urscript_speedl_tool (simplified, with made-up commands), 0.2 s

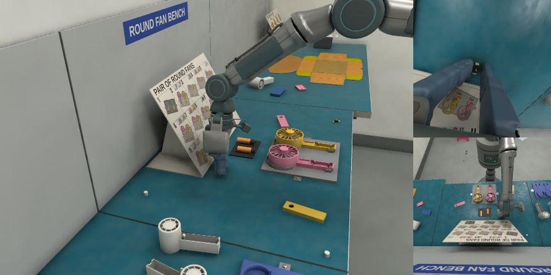R 22 577 895, -4 98 -19, -17 -20 -96, 20. Base. Camera 594, -1 46 89, 100 3 0

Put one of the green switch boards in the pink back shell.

speedl(in_tool([-0.001, -0.003, 0.018, 0.00, 0.01, 0.00]), a=5)
rq_move(199)
set_base([0.000, 0.000, 0.00])
